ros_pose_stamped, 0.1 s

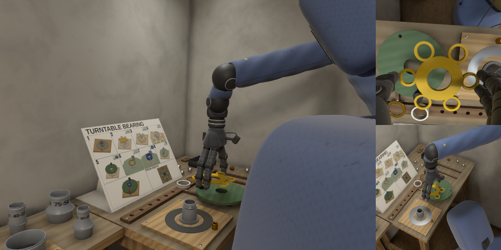R 628 -29 109, 0 -1 -100, -64 77 -1, 147, tips 0 -86 177, 15 83 179, -15 83 179. Base. Camera -158 345 417, 94 -32 -15, -32 -95 4
pose: {position: {x: 0.6279, y: -0.0286, z: 0.1089}, orientation: {x: 0.339, y: -0.941, z: 0.005, w: 0.001}}
gripper: {position: 0.1467}
thumb: {thumb_x: 0.0000, thumb_y: -0.0861, thumb_z: 0.1774}
index: {index_x: 0.0152, index_y: 0.0831, index_z: 0.1786}
middle: {middle_x: -0.0152, middle_y: 0.0830, middle_z: 0.1788}
base: {forward: 0.0000, left: 0.0000, turn_left: 0.000}

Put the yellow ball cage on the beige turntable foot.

pose: {position: {x: 0.5885, y: 0.0198, z: 0.1089}, orientation: {x: 0.340, y: -0.940, z: -0.001, w: 0.003}}
gripper: {position: 0.1318}
thumb: {thumb_x: 0.0000, thumb_y: -0.0765, thumb_z: 0.1801}
index: {index_x: 0.0152, index_y: 0.0758, index_z: 0.1808}
middle: {middle_x: -0.0152, middle_y: 0.0757, middle_z: 0.1806}
